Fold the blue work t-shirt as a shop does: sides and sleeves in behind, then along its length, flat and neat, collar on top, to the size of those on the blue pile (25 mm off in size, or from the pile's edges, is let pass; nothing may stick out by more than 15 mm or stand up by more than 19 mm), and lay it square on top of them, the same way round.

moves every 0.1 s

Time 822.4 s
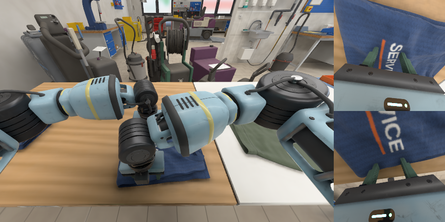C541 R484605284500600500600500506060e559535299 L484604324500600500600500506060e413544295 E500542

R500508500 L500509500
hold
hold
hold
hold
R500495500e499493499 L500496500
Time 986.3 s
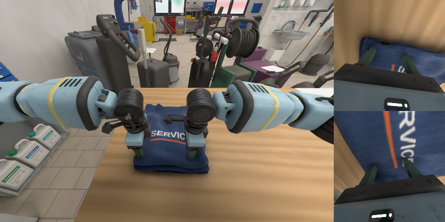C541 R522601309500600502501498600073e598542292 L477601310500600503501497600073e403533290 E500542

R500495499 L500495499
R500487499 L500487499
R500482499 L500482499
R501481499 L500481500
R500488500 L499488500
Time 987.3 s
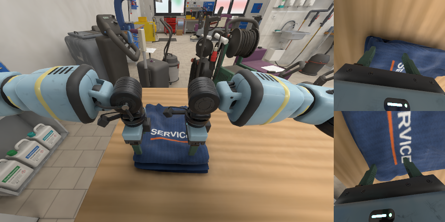C541 R522593309500600502501498600074e598538292 L477593309499600503501497600075e402529290 E500542

R500499500500500500492 L500499500
R501495499499500500500 L501495500499500499500
R503491498499500500492 L503491499498500499500
R506492496499500500500 L506491499
R510495493499500501492 L510494499498500500500
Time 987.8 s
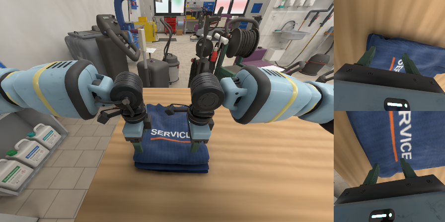C541 R524590308500600501501499600052e599537291 L479590309500600501501499600075e403528290 E500542

R516498490 L518497498
R521500487499500500492 L525500496
R522501485 L528500495e524495508
R520502486500500500492 L526502495
R513510491 L519509497
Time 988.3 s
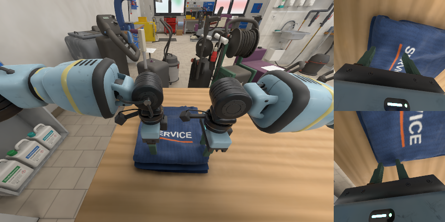C541 R534590301499600501501499600034e609538286 L491590307500600500501500600075e414527294 E500542

R507518495500500500492e506507496 L511518498
R503522498e501508499 L504521500
R501520500500500500496e500508500 L501521500
R500517500 L500518500
R500515500 L500515499
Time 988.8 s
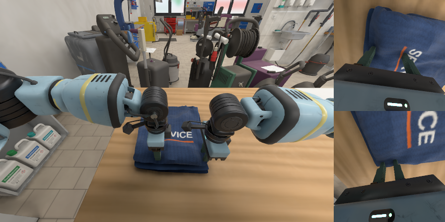C541 R535600300500600501501499600022e612542284 L493600307500600500501500600074e418532296 E500542

R500509500 L500509500
L499505500
hold
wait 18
R500501501 L499501500
R500493501499500499500 L499494500
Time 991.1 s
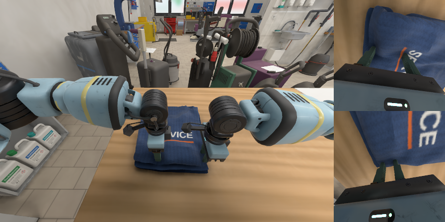C541 R535601300499600501501499600022e612543284 L493601307500600501501499600074e417532296 E500542

R500483501 L499485500
R499475501 L499477500499500500500
R499470502 L499471501
R500468506 L498468502
R500467511 L497467505e498480495
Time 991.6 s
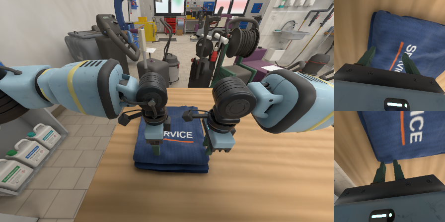C541 R535588302500600500501500600022e611536285 L492588307500600500501500600075e416527294 E500542

R501469517 L497468508
R501472521 L497470510
R502476521e494487502 L497475511e499494498
R501481518e494488501 L497480510e501492498
R501490511 L498489506
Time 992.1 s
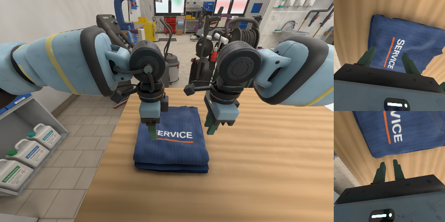C541 R536574311500600500501500600022e608529285 L491574312500600500501500600075e416520292 E500542

hold
hold
R500500500
R500500501 L500500501
R500499508 L500500508
R500499516 L501500516
